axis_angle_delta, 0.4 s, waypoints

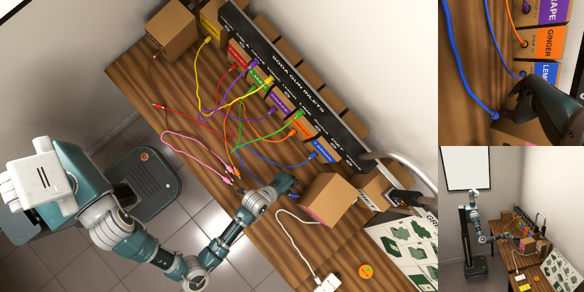R 586 -460 48, 36 -62 -70, 87 50 0, 16, tips 15 25 125, 15 69 125, 6 44 74, -10 40 66, -22 39 60. Base. Camera 390 -239 1338, 6 6 -100, 77 -63 1

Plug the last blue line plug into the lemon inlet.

position: -1.2 -3.7 -3.0; rotation: 0.07 -0.03 1.00 7.2; gripper: 1.7; thumb: 0.0 0.0 0.0; index: 0.0 0.0 0.0; middle: 0.0 0.0 0.0; ring: 0.0 0.0 0.0; little: 0.1 0.0 0.0
base: 0.0 0.0 0.0
